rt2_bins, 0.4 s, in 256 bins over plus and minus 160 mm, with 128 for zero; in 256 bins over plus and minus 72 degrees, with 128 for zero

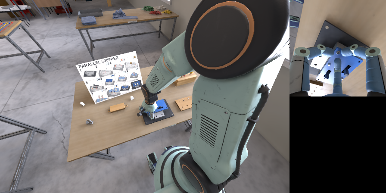R 312 65 52, 0 1 -100, 100 0 0, 19, tips 0 -18 133, 15 8 133, -15 8 133. Base. Camera 42 187 658, 55 -19 -81, -32 -95 0

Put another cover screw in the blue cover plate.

0 129 124 153 128 128 128 220 128 128 128 128 128 128 128 128 128 128 128 128
